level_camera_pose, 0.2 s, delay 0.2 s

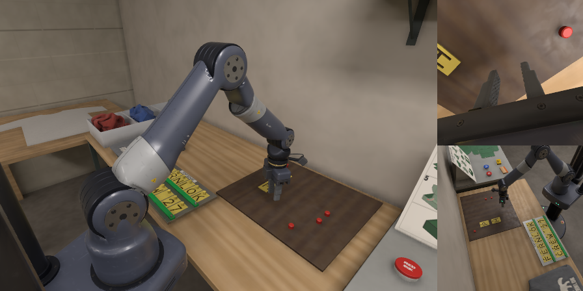R 192 546 704, 0 100 -1, 25 -1 -97, 34. Base. Camera 625, -1 45 89, 100 1 0
R548637426500600499525499403034 B500500500

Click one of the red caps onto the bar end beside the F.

R572637421499600500546500411034
